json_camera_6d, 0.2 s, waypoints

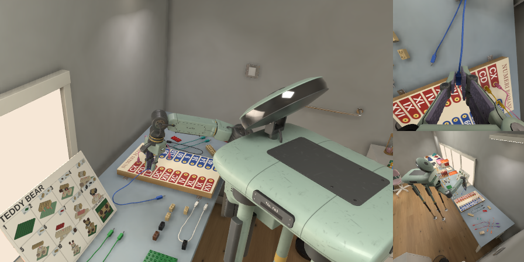R -205 159 1453, -21 83 51, -78 -46 42, 11. Base. Camera 1749, 7 -88 -47
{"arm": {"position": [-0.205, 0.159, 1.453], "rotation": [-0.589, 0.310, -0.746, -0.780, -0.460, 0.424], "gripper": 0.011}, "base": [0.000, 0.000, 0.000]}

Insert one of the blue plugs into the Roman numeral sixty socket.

{"arm": {"position": [-0.201, 0.113, 1.469], "rotation": [-0.631, 0.145, -0.762, -0.699, -0.532, 0.477], "gripper": 0.000}, "base": [0.000, 0.000, 0.000]}
